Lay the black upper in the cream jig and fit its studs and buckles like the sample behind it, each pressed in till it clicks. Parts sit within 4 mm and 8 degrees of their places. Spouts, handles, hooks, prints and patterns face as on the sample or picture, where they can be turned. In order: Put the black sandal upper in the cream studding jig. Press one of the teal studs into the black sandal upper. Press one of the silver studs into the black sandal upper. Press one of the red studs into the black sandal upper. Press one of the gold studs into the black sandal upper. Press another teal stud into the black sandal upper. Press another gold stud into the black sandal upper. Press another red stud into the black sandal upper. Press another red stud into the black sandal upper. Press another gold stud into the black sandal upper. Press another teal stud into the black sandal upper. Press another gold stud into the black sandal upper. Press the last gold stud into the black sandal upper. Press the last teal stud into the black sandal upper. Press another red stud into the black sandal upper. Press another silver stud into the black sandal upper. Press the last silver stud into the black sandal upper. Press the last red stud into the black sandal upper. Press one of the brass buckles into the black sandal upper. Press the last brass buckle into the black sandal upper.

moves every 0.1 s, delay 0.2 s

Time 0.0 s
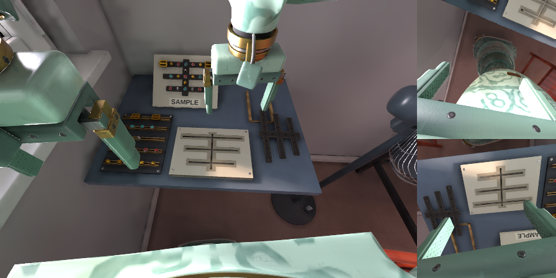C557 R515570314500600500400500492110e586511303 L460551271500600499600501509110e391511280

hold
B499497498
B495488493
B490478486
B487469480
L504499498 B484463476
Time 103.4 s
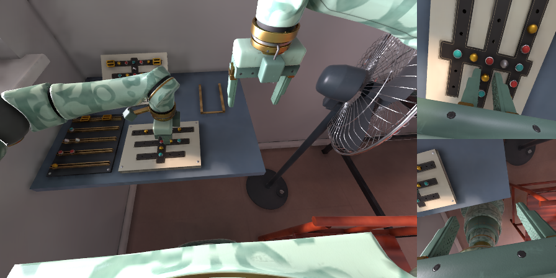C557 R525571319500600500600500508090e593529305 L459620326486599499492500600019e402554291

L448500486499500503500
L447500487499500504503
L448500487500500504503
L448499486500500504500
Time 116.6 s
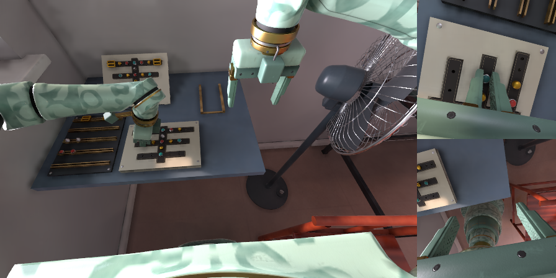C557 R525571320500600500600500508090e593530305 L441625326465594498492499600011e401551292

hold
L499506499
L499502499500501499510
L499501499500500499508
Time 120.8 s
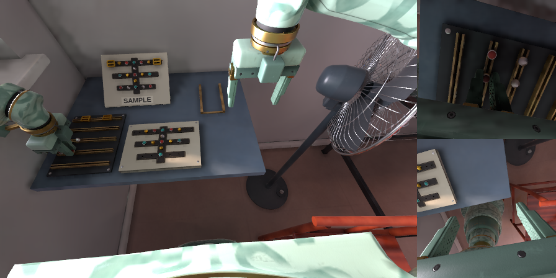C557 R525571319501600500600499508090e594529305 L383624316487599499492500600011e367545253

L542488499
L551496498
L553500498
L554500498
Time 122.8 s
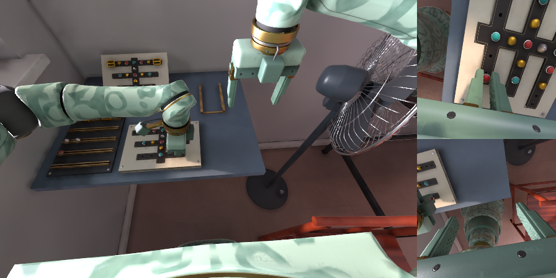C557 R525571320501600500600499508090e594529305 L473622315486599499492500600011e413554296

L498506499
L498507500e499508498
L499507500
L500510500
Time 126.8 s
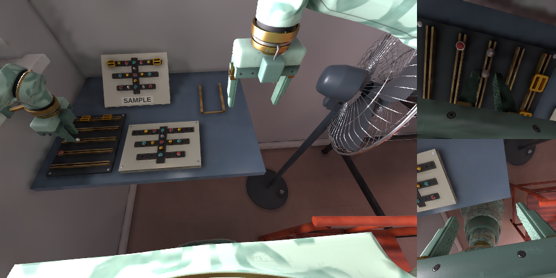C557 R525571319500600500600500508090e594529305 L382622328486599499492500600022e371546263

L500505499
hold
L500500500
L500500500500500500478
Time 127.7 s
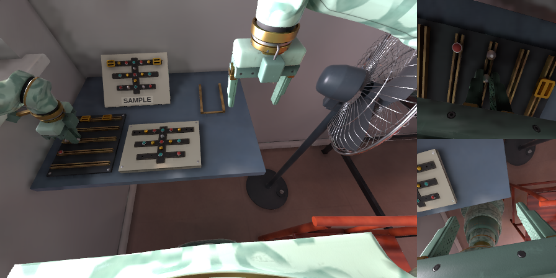C557 R525571319501600500600500508090e594529305 L382626328486599499492500600011e372547263

L502487499
L512483497
L525481495
L538487493
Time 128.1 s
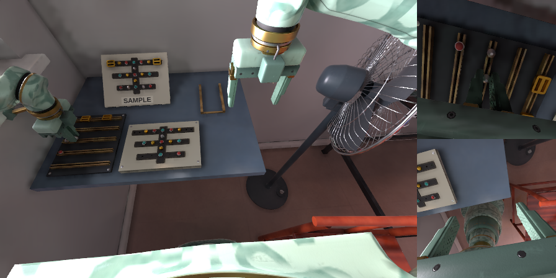C557 R525571319501600500600499508090e594529305 L384621327486599499492500600011e371545262

L547496492
L550500491
L551500491
L550499491
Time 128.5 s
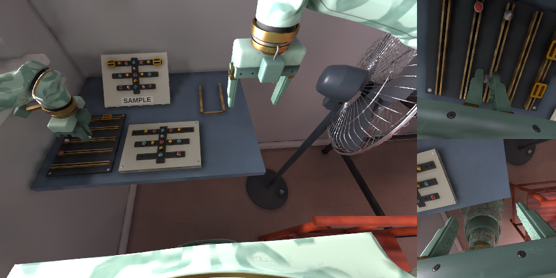C557 R525571319501600500600499508090e594529305 L403618324485599499492499600011e374544266

L550500491
L550500491499500499500
L551499490
L551499490
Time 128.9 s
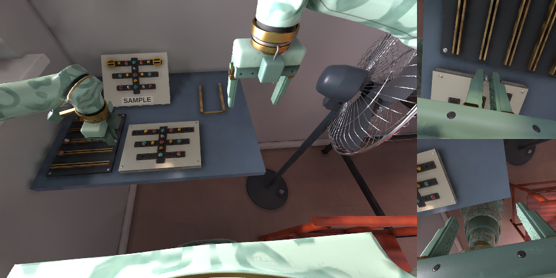C557 R525571319501600500600499508090e594529305 L425618321486599499492500600011e381546275

L550500491
L550500491
L550500491e531510521
L546501491
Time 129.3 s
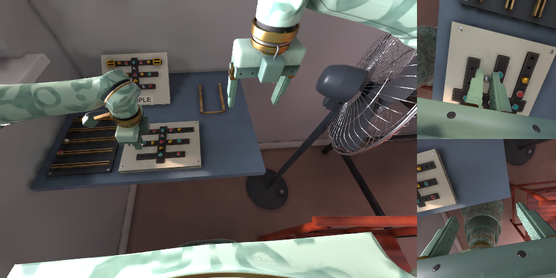C557 R525571319501600500600499508090e594529305 L447618317486599499492500600011e393549286

L540503492
L525507495
L511510498
L503507499
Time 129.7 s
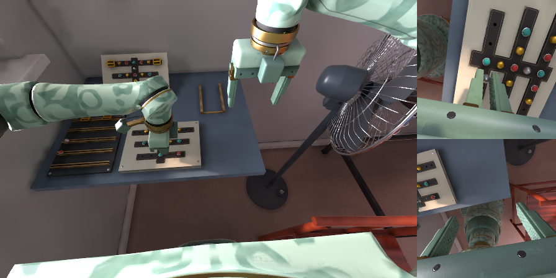C557 R525571320501600500600500508090e593529305 L464620315485599499492500600011e405553293

hold
hold
hold
L498503500
L497506500
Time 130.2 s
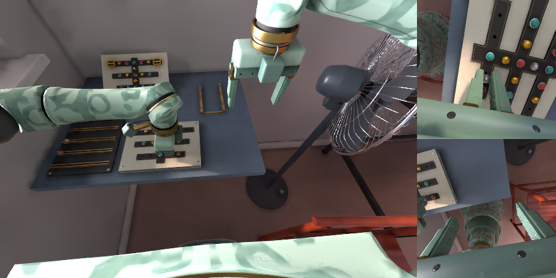C557 R525571320500600500600500508090e594529305 L465622315486599499492500600011e406554293

L498507500
L500507499
L501510499
L500513500
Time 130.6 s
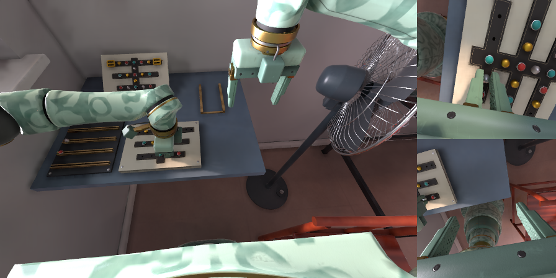C557 R525571320500600500600500508090e594529305 L464625315486599499492500600011e405556293

L500512500
hold
hold
hold
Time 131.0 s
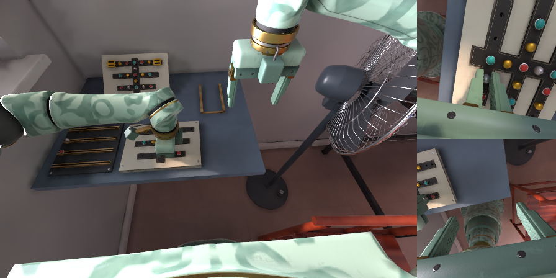C557 R525571320501600500600499508090e594530305 L464626315486599500492499600011e406556293

L499506499
L499501499500500500510
L499500499499500500508
L500499499
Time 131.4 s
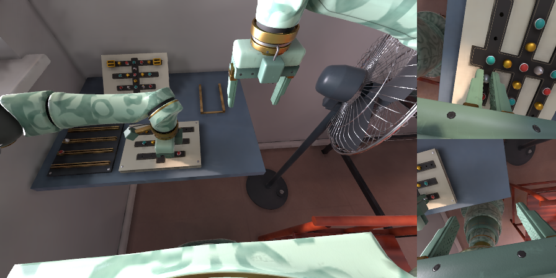C557 R525571320500600500600500508090e594529305 L464625315486599500492499600021e406556293

L500493499
L497487500
L485483502
L470484504
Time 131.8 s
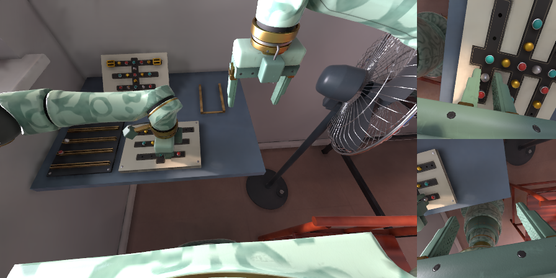C557 R525571319500600500600500508090e594529305 L464623315486599499492500600019e405554293

L457490506501500501503
L449496508500500502500
L447500508500500503500e470494478
L446500508500500504500e473495478
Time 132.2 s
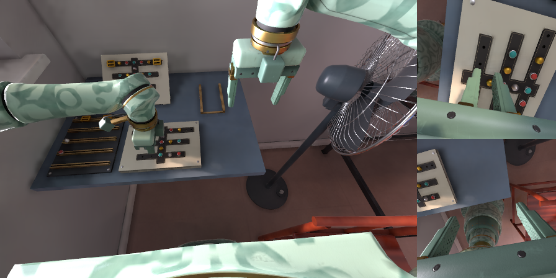C557 R525571320500600500600500508090e594529305 L447618317485599499492500600022e392549286

L446499508500500504500
L446499508500500504500
L446500508500500505500
L446499508500500505500
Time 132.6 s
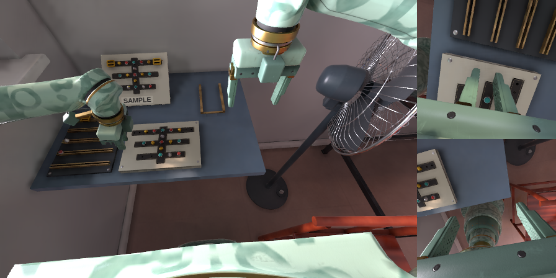C557 R525571319500600500600500508090e594529305 L423618320480598498492500600022e381546276

L447499508500500504500
L447499508500500504500
L446500507500500505500
L447500507500500505500
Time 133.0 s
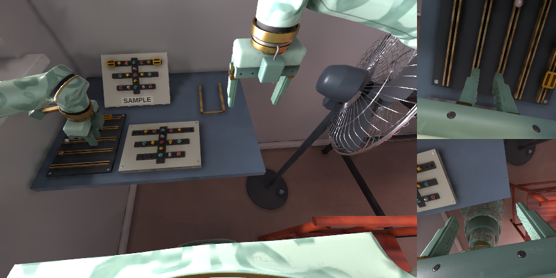C557 R525571319500600500600500508090e594529305 L399618324474597498492500600022e375543268

L450499508500500504500
L455500507500500504500
L470505504500500504500
L486509502
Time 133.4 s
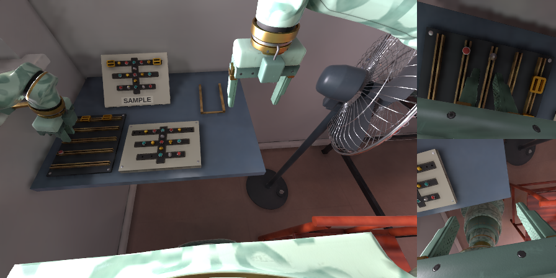C557 R525571319500600500600500508090e594529305 L379618326469595497492500600022e372542264

L496506501
L500501500501500501500
hold
hold
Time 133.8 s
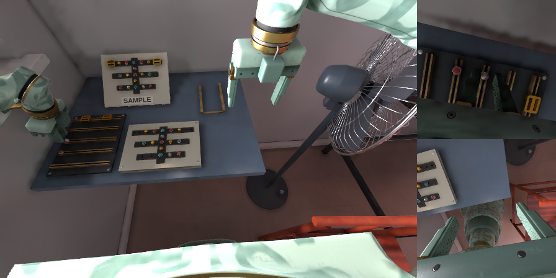C557 R525571319500600500600500508090e594529305 L373621327466594497492500600022e372544264

L500506499
L499512499
L500511500
L501506500
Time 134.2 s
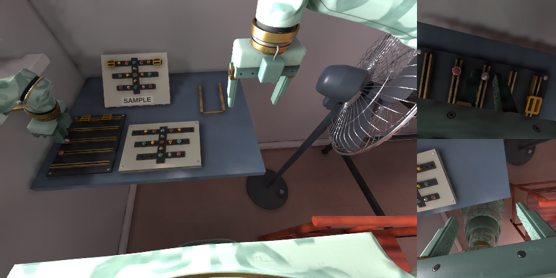C557 R525571319500600500600500508090e594529305 L372623327466594498492500600022e372545264

hold
L500500499
L500500499500500500478
hold
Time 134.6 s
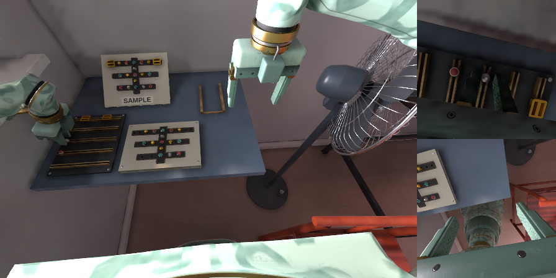C557 R525571319500600500600500508090e594529305 L373625327466594498492500600022e373546264

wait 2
L500498500
L500493500
L502486499
L515482496
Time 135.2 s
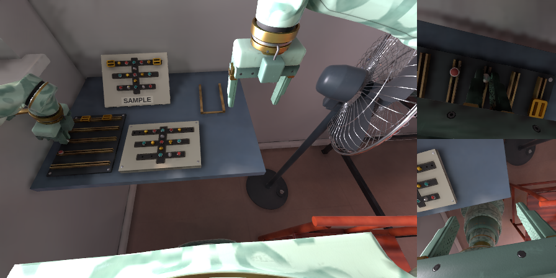C557 R525571319501600500600500508090e594529305 L373624327466594498492500600011e372545264

L529482494
L542488492
L550496490
L553500489
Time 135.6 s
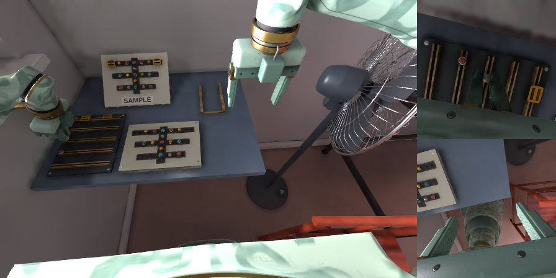C557 R525571320501600500600499508090e594529305 L381617325466594498492499600011e373542265

L553500489
L553500489
L553500489
L553500489499500499500
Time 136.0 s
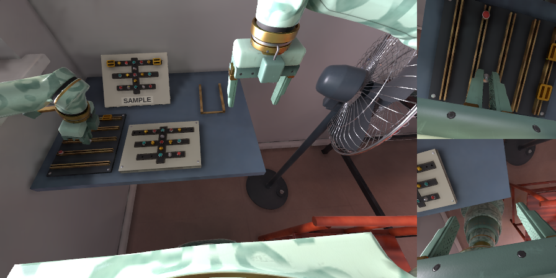C557 R525571319501600500600499508090e594529305 L405617321465594498492499600010e378543273

L553499489
L553500489
L553500489
L550501490
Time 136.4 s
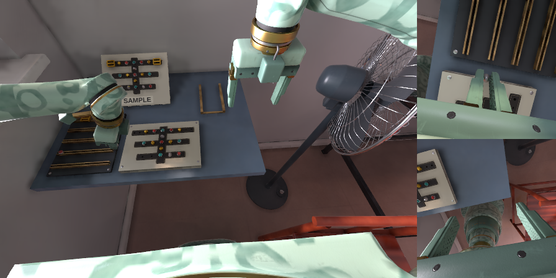C557 R525571319501600500600499508090e594529305 L428617317466594498492499600010e390545284

L544503491
L528507494
L512511497
L503508499
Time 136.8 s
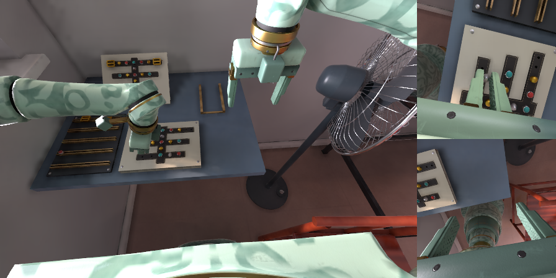C557 R525571319501600500600499508090e593529305 L448618313466594498492500600010e402548293

hold
hold
L499503499
L498506499
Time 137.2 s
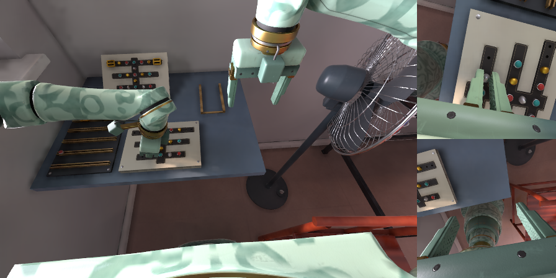C557 R525571319500600500600500508090e594529305 L450621313466594498492500600010e403549293

L498507499
L499507500
L500510500e501510498
L500513499
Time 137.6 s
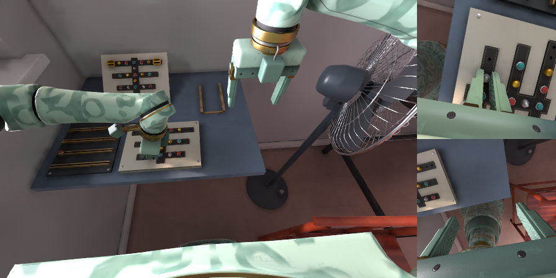C557 R525571319500600500600500508090e594529305 L449624313466594498492500600010e403551293

L499514499
L499512500499500499500
hold
hold
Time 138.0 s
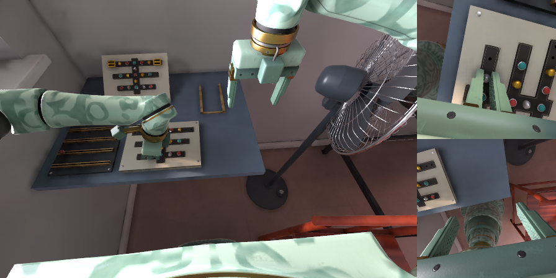C557 R525571320500600500600500508090e593530305 L449625314465594498492499600011e403553293

L499506499
L499502499500500499510
L499501499500500500508
L499501499500500500500
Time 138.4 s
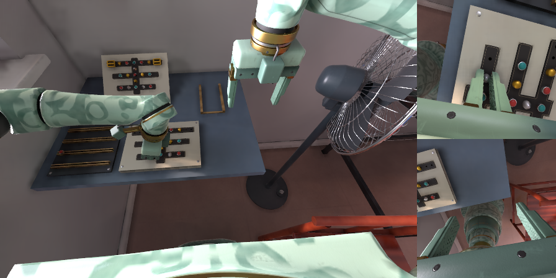C557 R525571320500600500600500508090e594530305 L450625313466594498492500600015e403552292

hold
L499499500
L499494500
L497488500
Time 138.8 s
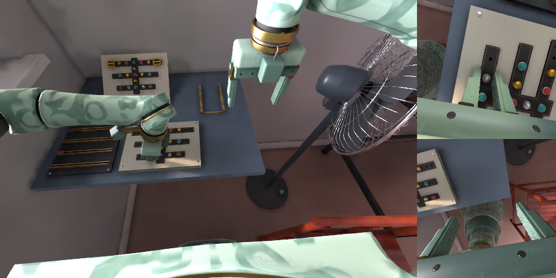C557 R525571320500600500600500508090e594529305 L449625313466594497492500600018e403552292

L486484500
L472484500500500500503
L459490502
L452496502
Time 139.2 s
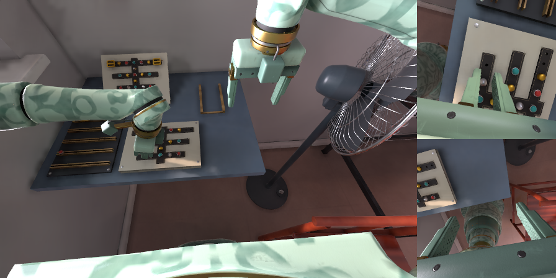C557 R525571320500600500600500508090e593529305 L443619313466594498492500600020e397548290

L449499502
L448500502
L448500502
L448500502
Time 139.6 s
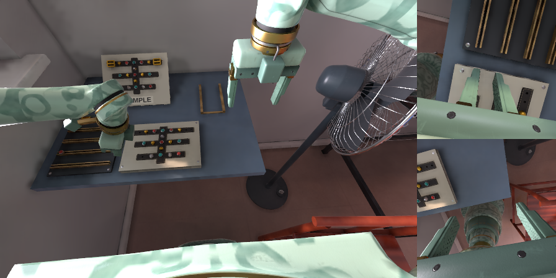C557 R525571320500600500600500508090e594530305 L421618314467594497492500600021e382544278

L448499502500500501500
L449499502
L449500502
L449500502
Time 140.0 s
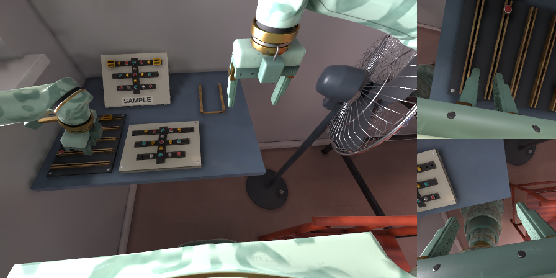C557 R525571320500600500600500508090e594530305 L398618314466594497492500600021e373542265

L452499502
L458500502
L473505501501500501500
L487509500
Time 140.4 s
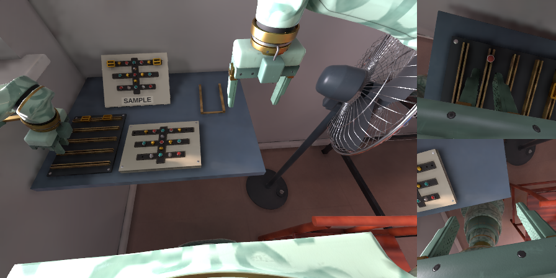C557 R525571320500600500600500508090e594530305 L377618315467594497492501600021e368541256

L496506500
hold
hold
hold
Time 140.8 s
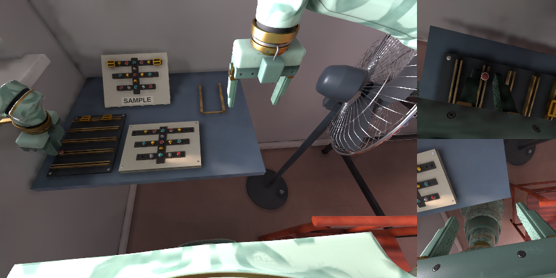C557 R525571320500600500600500508090e594529305 L374621315466594497492500600021e367542255

L500506500
L500512499
L501511499
L501506500
L500502500
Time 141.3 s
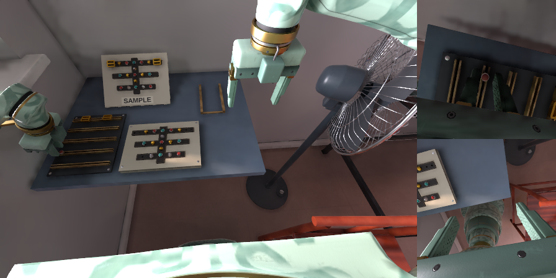C557 R525571320500600500600500508090e594529305 L374623315466594497492500600021e368543255

hold
hold
L500500499500500500478
hold
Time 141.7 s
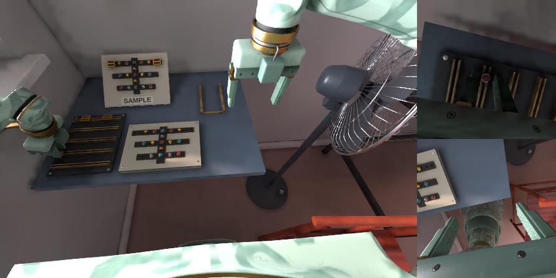C557 R525571320501600500600500508090e594529305 L374625315466594497492500600021e368544256

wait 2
L500498500
L500492500
L503486499
L516482498
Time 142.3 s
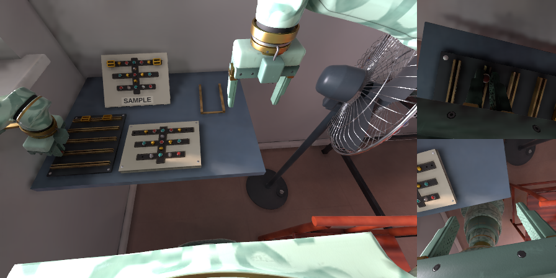C557 R525571320501600500600500508090e594530305 L374625315466594497492500600011e368543255

L531482498
L545489498
L552497497
L555500496
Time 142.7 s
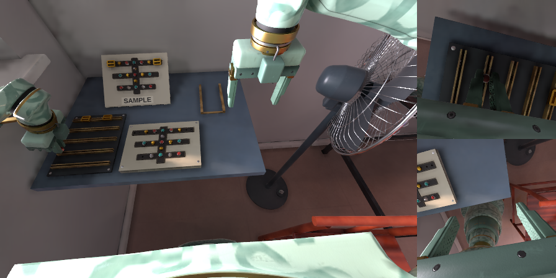C557 R525571320501600500600499508090e594530305 L383618315466594498492499600011e369541259

L555500496499500499500
L555499496
L556499497
L556500497
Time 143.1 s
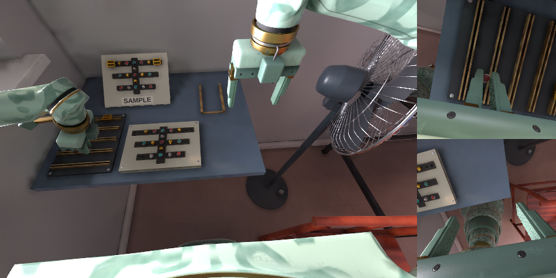C557 R525571320501600500600499508090e594529305 L404617314465594497492500600011e375542268

L554500496
L551501496
L546503497
L530507498500500499500
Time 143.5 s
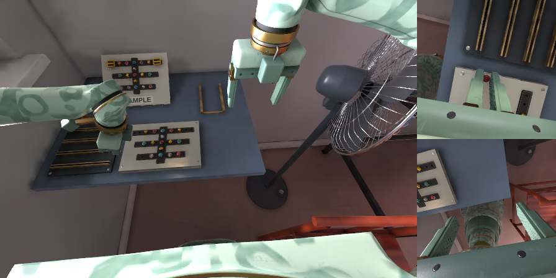C557 R525571320501600500600499508090e593529305 L431617313465594497492500600011e391545285

L514511499
L504508499
hold
hold
